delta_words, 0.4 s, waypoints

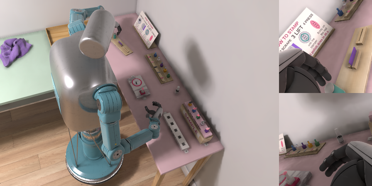R 188 1360 906, -48 38 79, 85 0 52, 43, tips 15 18 124, 24 76 126, 7 75 125. L -80 1357 1573, 6 100 0, -100 6 -4, 33, tips 15 -23 124, 21 -71 125, 4 -71 125. Base. Camera 2213, 7 80 59, 100 -9 0

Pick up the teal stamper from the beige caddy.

R right 0 close 1t500500500i500501500m500500500 L right 1 down 11 tipaway 0 close 14t500493500i500507500m500509500 B500500500
